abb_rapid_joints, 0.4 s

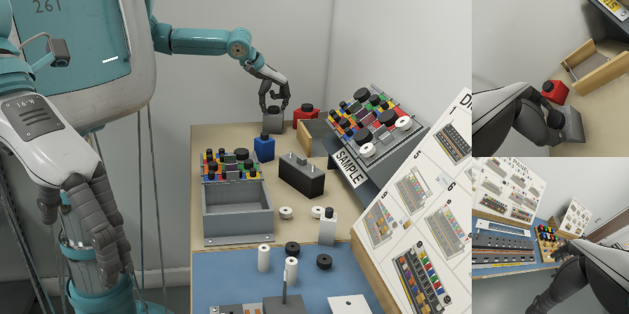R joints 31 26 -17 109 23 -93 23, 507 -254 272, 0 0 -100, 100 0 0, 96, tips 15 -12 123, 21 106 124, 4 106 125. L joints -37 13 43 112 14 -56 34, 155 571 77, 0 0 -100, -50 -87 0, 29, tips 15 -16 125, 15 -77 125, 7 -43 74. Torso joints 502. Base. Camera 814 -390 512, -57 68 -46, 77 64 -1
T_ROB_R: MoveAbsJ [30.9,26.3,-16.6,109.2,22.6,-93.2,22.9], vmax, fine, tool0;
T_ROB_R: g_MoveTo 96.0;
T_ROB_R: Set_thumb [15.0,-12.0,123.1];
T_ROB_R: Set_index [21.2,105.6,124.3];
T_ROB_R: Set_middle [4.0,106.3,125.3];
T_ROB_L: MoveAbsJ [-37.3,12.7,43.1,112.1,13.8,-56.4,33.8], vmax, fine, tool0;
T_ROB_L: g_MoveTo 29.0;
T_ROB_L: Set_thumb [14.6,-16.3,124.7];
T_ROB_L: Set_index [14.9,-77.4,125.2];
T_ROB_L: Set_middle [6.6,-43.3,73.9];
Set_torso [502.5];
Set_base [0.0,0.0,0.0];

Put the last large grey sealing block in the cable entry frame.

T_ROB_L: g_MoveTo 16.7;
T_ROB_L: Set_thumb [14.7,-25.4,123.8];
T_ROB_L: Set_index [14.9,-69.2,125.2];
T_ROB_L: Set_middle [6.6,-43.2,73.9];
Set_base [0.0,-0.1,0.0];
